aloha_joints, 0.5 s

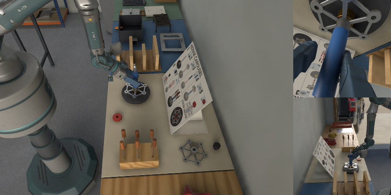R joints 9 57 123 2 -46 0, 609 -93 121, 71 -13 -69, 17 98 0, 46. Torso joints 375. Base. Camera 291 -896 944, 28 59 -75, 90 -43 1
[0.152, 0.994, 2.139, 0.027, -0.798, -0.005, 0.51, 0.375, 0.000, 0.000, 0.000]

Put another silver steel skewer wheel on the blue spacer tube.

[0.141, 0.879, 2.273, 0.039, -0.817, -0.006, 0.51, 0.375, 0.000, 0.000, 0.000]
